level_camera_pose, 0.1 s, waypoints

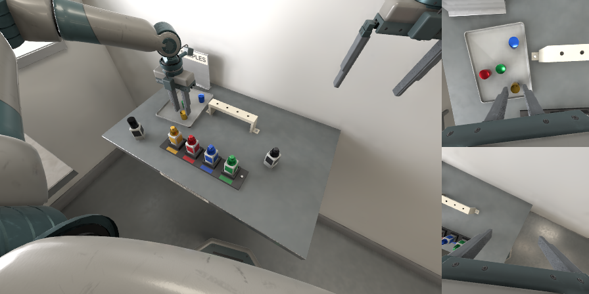R 364 268 379, 0 100 0, 97 0 -25, 128. L -153 486 530, 0 100 0, 91 0 -42, 39. Base. Camera 536, 0 81 58, 100 0 0
R591567345500600500597500475128 L462622382500600500591500458039 B500500500

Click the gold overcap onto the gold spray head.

L462626383501600500591500458039
